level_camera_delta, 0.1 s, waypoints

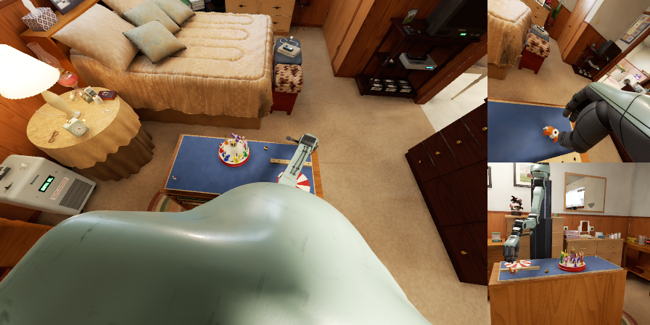R 374 856 571, 3 100 5, 63 -6 77, 31, tips 19 31 149, 30 81 150, 9 81 150, -13 49 80. Base. Head 21 62. Camera 1726, 0 88 48, 100 0 0

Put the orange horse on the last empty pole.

R500504500500500499499t500501500i500500501m500500500r500501498 B501500500 E495500
